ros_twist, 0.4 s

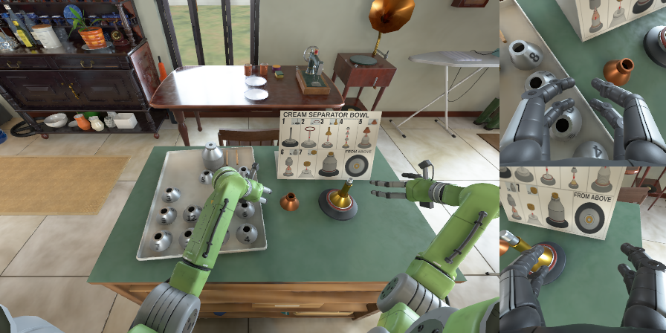R 572 -503 151, 74 19 -65, 25 -97 0, 116, tips 18 -66 147, 18 65 147, -18 66 147, -18 -66 147. L 586 -40 86, 49 -37 -79, -53 -85 8, 23, tips 18 20 146, 18 -19 145, -18 -21 145, -18 19 145. Base. Camera 113 -2 713, 70 0 -72, 0 -100 0

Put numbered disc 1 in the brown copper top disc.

right_twist: {linear: {x: 0.000, y: 0.000, z: 0.000}, angular: {x: 0.00, y: 0.00, z: 0.00}}
right_gripper: {position: 0.116}
right_thumb: {thumb_x: 0.000, thumb_y: 0.000, thumb_z: 0.000}
right_index: {index_x: 0.000, index_y: 0.000, index_z: 0.000}
right_middle: {middle_x: 0.000, middle_y: 0.000, middle_z: 0.000}
right_ring: {ring_x: 0.000, ring_y: 0.000, ring_z: 0.000}
left_twist: {linear: {x: -0.035, y: 0.228, z: -0.004}, angular: {x: -0.01, y: 0.28, z: -0.35}}
left_gripper: {position: 0.030}
left_thumb: {thumb_x: 0.000, thumb_y: 0.000, thumb_z: 0.000}
left_index: {index_x: 0.000, index_y: 0.000, index_z: 0.000}
left_middle: {middle_x: 0.000, middle_y: 0.000, middle_z: 0.000}
left_ring: {ring_x: 0.000, ring_y: 0.000, ring_z: 0.000}
cmd_vel: {linear: {x: 0.000, y: 0.000}, angular: {z: 0.000}}
